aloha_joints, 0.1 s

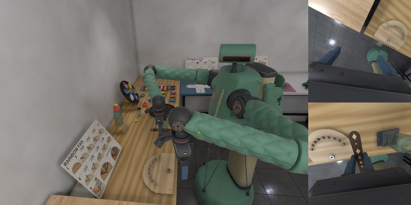R joints 98 18 -94 114 -83 86 -75, 587 126 193, -1 -1 -100, -17 -99 1, 24. L joints 9 100 10 112 106 -103 24, 556 616 382, 0 0 -100, 0 -100 0, 110. Torso joints 599. Base. Camera 668 1115 934, -5 -88 -47, -99 9 -7
[0.154, 1.739, 0.176, 1.956, 1.849, -1.806, 0.419, 1.00, 1.713, 0.319, -1.638, 1.993, -1.455, 1.497, -1.308, 0.21, 0.599, 0.000, 0.000, 0.000]

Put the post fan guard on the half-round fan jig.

[0.155, 1.738, 0.176, 1.957, 1.849, -1.806, 0.421, 1.00, 1.673, 0.199, -1.640, 1.875, -1.495, 1.490, -1.565, 0.18, 0.598, 0.000, 0.000, 0.000]
